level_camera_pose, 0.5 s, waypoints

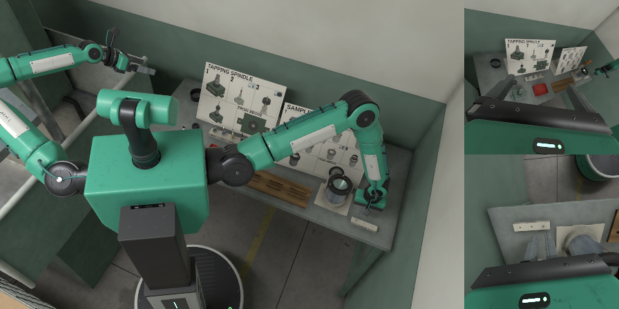R 523 1356 696, 0 100 -2, -94 0 33, 15. L -334 937 1098, 76 58 31, 53 -27 -80, 110. Base. Camera 2283, -1 81 59, 100 1 0
R631839424500600498406500533015 L416734525576558531553473420110 B500500500

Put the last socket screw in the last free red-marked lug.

R631849424499600498419499441015
